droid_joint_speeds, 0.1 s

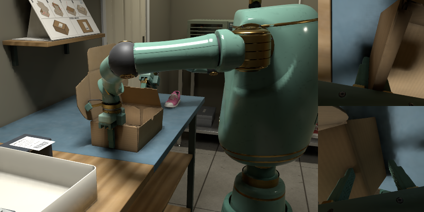R joints 51 43 -45 98 115 -96 71, 488 -166 104, 2 57 -82, -5 -82 -57, 66. L joints 93 21 -115 83 111 -75 80, 507 114 20, 0 0 -100, -6 -100 0, 9. Torso joints 340. Base. Camera 26 1142 487, 28 -92 -28, -96 -29 1

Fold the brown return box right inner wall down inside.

[0.10, -0.30, -0.17, -0.03, -0.24, 0.07, 0.23, 0.40, -0.01, 0.00, 0.00, -0.01, 0.00, 0.00, -0.02, 0.94, 0.000, 0.000, 0.000, 0.00]
